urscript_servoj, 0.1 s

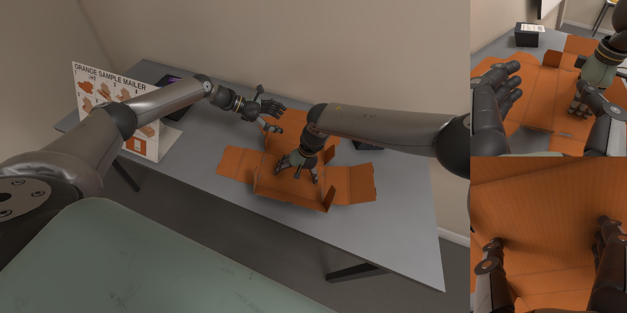R joints 90 1 -126 67 -56 13 70, 578 -21 17, 1 1 -100, -2 100 1, 126, tips 0 -76 145, 23 74 146, 0 74 147, -23 74 147. L joints 57 40 -64 67 -42 35 132, 675 104 166, 23 -91 -33, -96 -26 6, 80, tips 0 50 145, 23 -47 147, 0 -47 147, -23 -47 147. Torso joints 755. Base. Head 24 54. Camera 118 31 691, 53 24 -81, 41 -91 0
servoj([1.5716, 0.0134, -2.2015, 1.1731, -0.9690, 0.2267, 1.2132]) # right
rq_move(0) # right
set_thumb([0.000, -0.076, 0.145]) # right
set_index([0.023, 0.074, 0.146]) # right
set_middle([0.000, 0.074, 0.147]) # right
set_ring([-0.023, 0.074, 0.147]) # right
servoj([0.9882, 0.6988, -1.1179, 1.1749, -0.7390, 0.6163, 2.3096]) # left
rq_move(94) # left
set_thumb([0.000, 0.050, 0.145]) # left
set_index([0.023, -0.047, 0.147]) # left
set_middle([0.000, -0.047, 0.147]) # left
set_ring([-0.023, -0.047, 0.147]) # left
set_torso([0.755])
set_base([0.000, 0.000, 0.0000])
set_head([0.4201, 0.9491])

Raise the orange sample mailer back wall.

servoj([1.5439, -0.0029, -2.2160, 1.1439, -0.9659, 0.2284, 1.2141]) # right
rq_move(18) # right
set_thumb([0.000, -0.065, 0.149]) # right
set_index([0.023, 0.072, 0.147]) # right
set_middle([0.000, 0.069, 0.148]) # right
set_ring([-0.023, 0.067, 0.149]) # right
servoj([0.9808, 0.6422, -1.0912, 1.0997, -0.7560, 0.6008, 2.4054]) # left
rq_move(92) # left
set_torso([0.754])
set_base([0.000, 0.000, 0.0001])
set_head([0.4178, 0.9495])
